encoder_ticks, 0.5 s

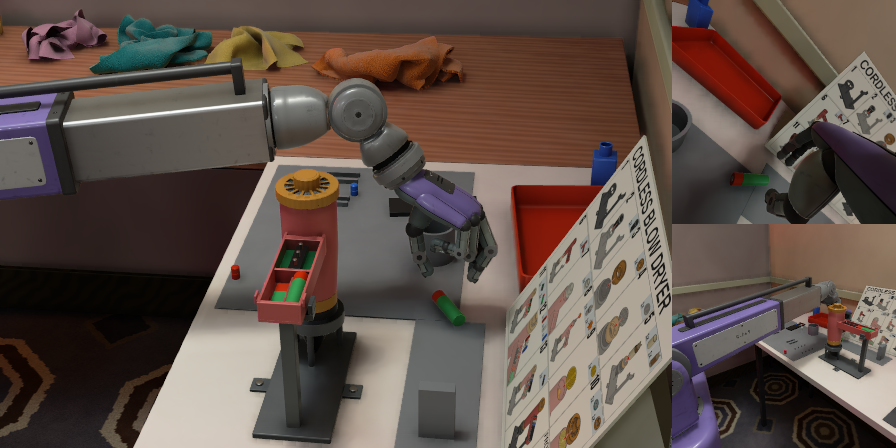R joints -22 93 208 -15 -59 14, 798 272 75, 2 -12 -99, 99 17 0, 40, tips 15 20 122, 24 75 123, 6 75 123, -9 32 78, -19 32 70. Torso joints 498. Base. Camera 1076 -865 795, -31 82 -49, 94 33 -4
1795,3112,208,1876,1381,2209,40,15,20,122,24,75,123,6,75,123,-9,32,78,-19,32,70,498,0,0,2048

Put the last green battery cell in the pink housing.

1779,3097,207,1862,1391,2230,40,15,20,122,24,74,123,6,76,123,-9,32,78,-18,33,70,498,0,0,2048
